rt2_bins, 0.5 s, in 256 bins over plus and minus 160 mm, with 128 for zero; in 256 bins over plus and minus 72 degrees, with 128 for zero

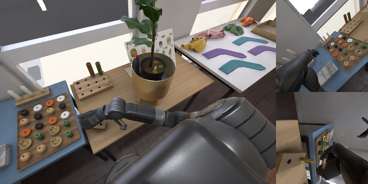R 414 14 116, 75 15 -65, -20 98 0, 14, tips 15 26 125, 15 67 126, 6 43 75, -10 40 66, -22 39 60. L 371 404 339, 0 0 -100, -97 26 0, 96, tips 14 31 112, 21 -124 112, 4 -125 113, -13 -125 110, -29 -121 89. Base. Head -36 52. Camera 63 -42 678, 48 -37 -80, -59 -81 2

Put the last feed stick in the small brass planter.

0 129 128 104 128 128 128 218 128 128 128 128 128 128 128 128 128 128 128 128 128 128 128 128 128 128 128 128 128 0 128 128 128 128 128 128 128 128 128 128 128 128 128 128 128 128 128 128 128 128
